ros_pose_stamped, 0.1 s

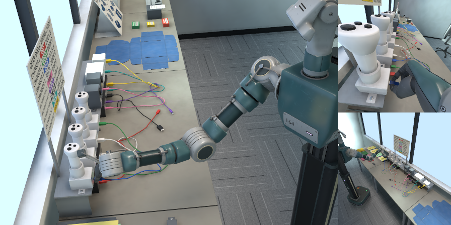R 629 -434 141, 34 -33 -88, -69 -72 0, 1, tips 13 36 123, 16 58 125, 6 45 63, -10 43 56, -22 42 51. Base. Camera 995 636 1168, -45 -69 -57, -82 57 -5
pose: {position: {x: 0.6289, y: -0.4345, z: 0.1411}, orientation: {x: 0.901, y: -0.360, z: 0.224, w: 0.091}}
gripper: {position: 0.0005}
thumb: {thumb_x: 0.0127, thumb_y: 0.0361, thumb_z: 0.1234}
index: {index_x: 0.0158, index_y: 0.0579, index_z: 0.1253}
middle: {middle_x: 0.0063, middle_y: 0.0453, middle_z: 0.0626}
ring: {ring_x: -0.0102, ring_y: 0.0430, ring_z: 0.0561}
little: {little_x: -0.0221, little_y: 0.0422, little_z: 0.0508}
base: {forward: 0.0000, left: 0.0000, turn_left: 0.000}

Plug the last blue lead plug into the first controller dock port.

pose: {position: {x: 0.6337, y: -0.4378, z: 0.1412}, orientation: {x: 0.901, y: -0.359, z: 0.228, w: 0.091}}
gripper: {position: 0.0000}
thumb: {thumb_x: 0.0241, thumb_y: 0.0663, thumb_z: 0.1086}
index: {index_x: 0.0228, index_y: 0.0248, index_z: 0.1072}
middle: {middle_x: 0.0062, middle_y: 0.0453, middle_z: 0.0625}
ring: {ring_x: -0.0107, ring_y: 0.0426, ring_z: 0.0557}
little: {little_x: -0.0215, little_y: 0.0418, little_z: 0.0512}
